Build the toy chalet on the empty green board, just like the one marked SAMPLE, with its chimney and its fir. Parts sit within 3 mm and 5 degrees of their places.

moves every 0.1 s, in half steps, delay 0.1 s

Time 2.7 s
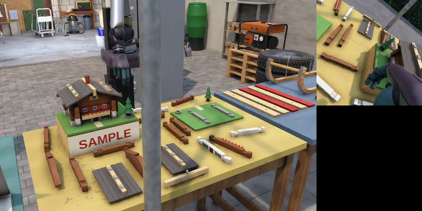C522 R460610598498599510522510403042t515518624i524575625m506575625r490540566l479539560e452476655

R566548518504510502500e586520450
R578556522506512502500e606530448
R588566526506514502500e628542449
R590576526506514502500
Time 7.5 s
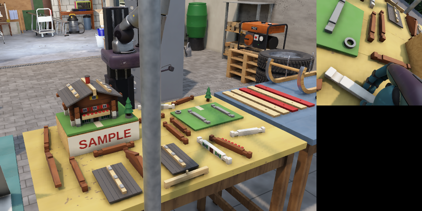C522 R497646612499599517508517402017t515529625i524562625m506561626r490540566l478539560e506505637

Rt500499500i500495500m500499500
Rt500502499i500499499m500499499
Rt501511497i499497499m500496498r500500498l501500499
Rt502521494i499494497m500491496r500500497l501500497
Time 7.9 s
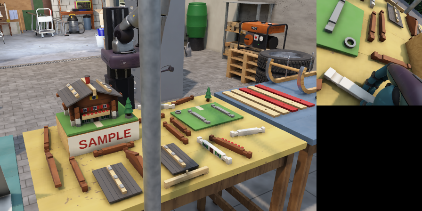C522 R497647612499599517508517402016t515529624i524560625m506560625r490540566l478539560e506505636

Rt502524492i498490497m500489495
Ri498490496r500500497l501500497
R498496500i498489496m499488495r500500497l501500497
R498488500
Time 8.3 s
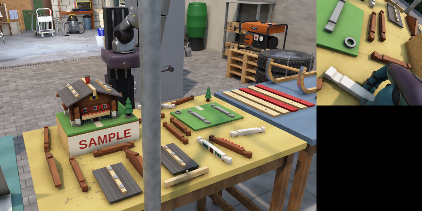C522 R497646612499599517508517402013t515532624i523560625m507560625r490540562l479539556e506505637

R498470502r500500497l500500498
R498450502r500500497l500500498
R502442500500498500500
R508448496r500501497l500501498
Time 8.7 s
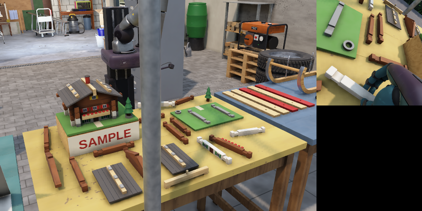C522 R497639612499599517508517402013t515532624i523560625m506560625r490540559l479539553e502498642

R524464486500496500500
R548476476500492500500
R572482464498488500500
R594486454498486500500r500501499l500501499
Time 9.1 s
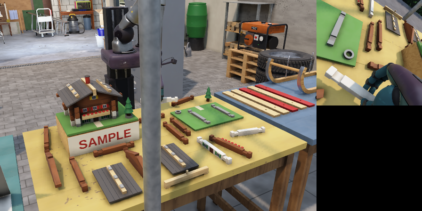C522 R504635609498599517512517402013t515532624i523560625m506560625r490541557l479540552e501495648

R608488447496484500500
R616490443496482498500
R618490441496482498500r499501499l500501499
R618492441496482498500
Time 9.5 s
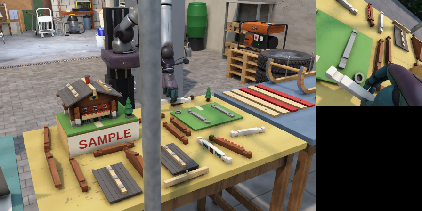C522 R525634598497599515522515404013t515532624i523560625m506560625r490542556l478541551e508498653

R620494441496482498500
R620496441496482498500
R620498441496482498500
R618500441496482498500
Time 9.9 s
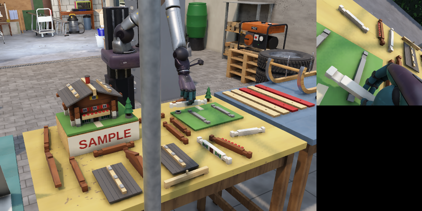C522 R545633587496599512532513406013t515532624i523560625m506560625r490542556l478542551e515505653

R618502441496482498500
R616502441496482498500
R608504445496484496500
R592506454498486496500
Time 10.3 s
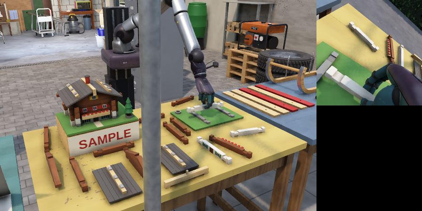C522 R562634578495599510541512409013t515532624i523560625m506560625r490542556l478542551e521515649

R570510466498488498500
R546514476498492498500
R526516488
R510516496
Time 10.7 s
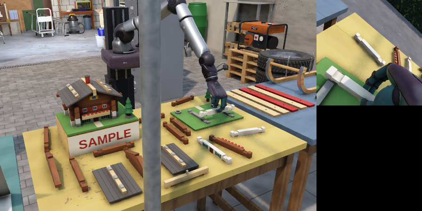C522 R572637573495599509546511412013t515532624i523560625m506560625r490542556l478542551e524522646

R502512500
hold
hold
hold
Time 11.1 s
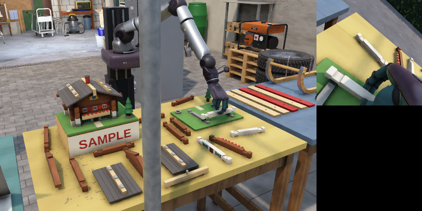C522 R573638573496599509546510412013t515532624i523560625m506560625r490542556l478542551e524523645

hold
R498502500500498500500
R498508498498494500500
R498514498
R498518500
R498518502
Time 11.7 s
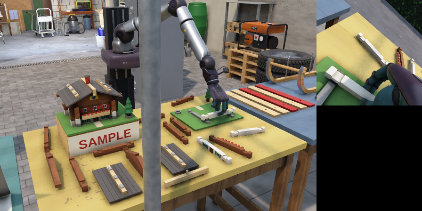C522 R573641573495600508548510413013t515532624i523560625m506560625r490542556l478542551e524524644

R498514502
R498512502t501521492r500501500
R498508500
R498506500
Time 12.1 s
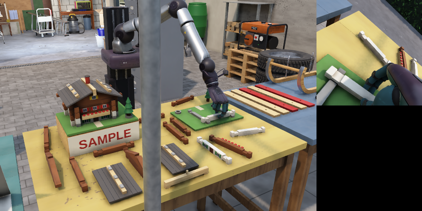C522 R573643573495600508548510413013t515532624i523560625m506560625r490543556l478542550e525526643

hold
hold
hold
R496502502t500511497i500495498m500494497
Rt500501500i500500501m500499500
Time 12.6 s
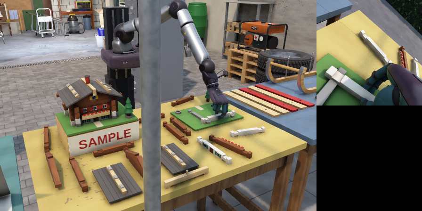C522 R573644573495600508548509413013t515532624i523560625m506560625r490543556l478542550e525526643

Rt500498500i500502500m500502500
Rt500496500i499504500m500504500
Rt500495500i500506500m500508500r500499502l500499501
Rt500495500i500506500m500508500r500497503l501498505
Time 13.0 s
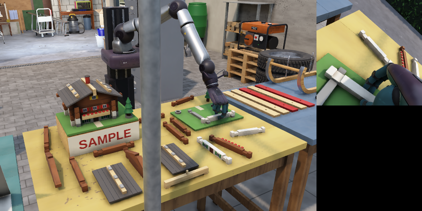C522 R573644573495600508548510413019t515529624i523563625m506563625r490543556l478542550e525527643

R498498500t500498500m500504500r500499505l500499504
Rr500499503l501498504
R498492500t500490500i500511500m500510500r500500502l501499504
R498484500t500486500i500514500m500513500r500501504l501499504
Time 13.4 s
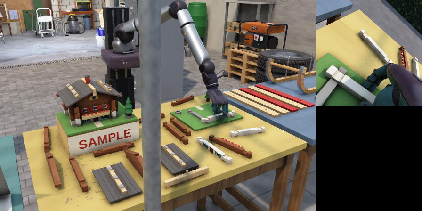C522 R573644573495600508548510413030t515524624i523570625m506570625r490541561l478539556e525527643

R498470506500498500500m500512500r500501504l500500504
R498458514500496500500l500500502
R496452532500488500500t500498500r500500502
R496456556498478498500r500499501
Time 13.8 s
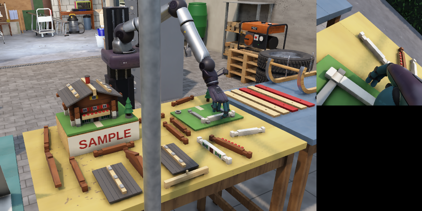C522 R573638575495600508550510414055t515512624i523582625m506582625r490542565l478539559e523522644

R494464584498466498500
R493470612496454498500r500499501
R493474630496448496500
R491476640496444496500
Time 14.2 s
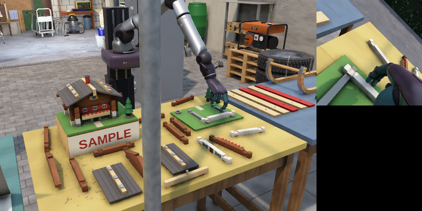C522 R572634588495600505566508425055t515512624i523582625m506582625r490541566l478539559e516510645

R491478642498442494500
R493478642498442494500
R493478642498442494500
R493478642498442494500
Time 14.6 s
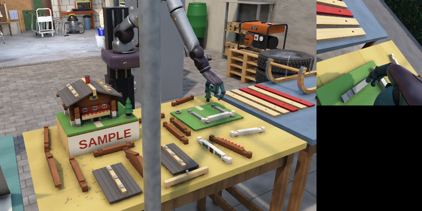C522 R572630611496600502587504450055t515512624i523582625m506582625r490540566l478539559e507501643

R491480634500446494500
R491484618500452494500
R492488592500462496500
R494496562500474498500
